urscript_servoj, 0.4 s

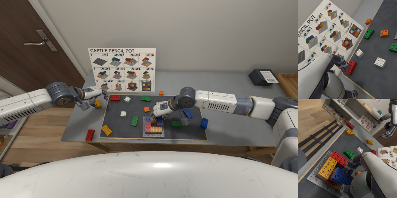R joints 53 47 -87 116 73 -45 -26, 367 -66 89, -1 0 -100, 1 100 0, 26, tips 16 26 124, 24 67 125, 7 67 125, -10 42 56, -22 42 51. L joints 52 75 -79 121 55 -38 22, 451 260 141, 0 0 -100, -82 57 0, 54, tips 15 -12 125, 24 -81 126, 7 -82 125, -10 -40 66, -21 -39 59. Torso joints 759. Base. Head -1 58. Camera 119 -1 696, 53 -1 -85, -2 -100 0
servoj([0.9309, 0.8258, -1.5265, 2.0243, 1.2675, -0.7861, -0.4496]) # right
rq_move(186) # right
set_thumb([0.016, 0.026, 0.124]) # right
set_index([0.024, 0.067, 0.125]) # right
set_middle([0.007, 0.067, 0.125]) # right
set_ring([-0.010, 0.042, 0.056]) # right
set_little([-0.022, 0.042, 0.051]) # right
servoj([0.9052, 1.3019, -1.3747, 2.1079, 0.9521, -0.6650, 0.3787]) # left
rq_move(112) # left
set_thumb([0.015, -0.012, 0.125]) # left
set_index([0.024, -0.081, 0.126]) # left
set_middle([0.007, -0.082, 0.125]) # left
set_ring([-0.010, -0.040, 0.066]) # left
set_little([-0.021, -0.039, 0.059]) # left
set_torso([0.759])
set_base([0.000, 0.000, 0.0000])
set_head([-0.0201, 1.0102])

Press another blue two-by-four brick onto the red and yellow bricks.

servoj([0.9209, 0.8250, -1.5290, 2.0201, 1.2479, -0.7745, -0.4450]) # right
rq_move(224) # right
set_thumb([0.018, 0.048, 0.117]) # right
set_index([0.022, 0.055, 0.121]) # right
set_middle([0.006, 0.057, 0.121]) # right
set_ring([-0.011, 0.042, 0.056]) # right
set_little([-0.021, 0.041, 0.052]) # right
rq_move(111) # left
set_middle([0.007, -0.082, 0.126]) # left
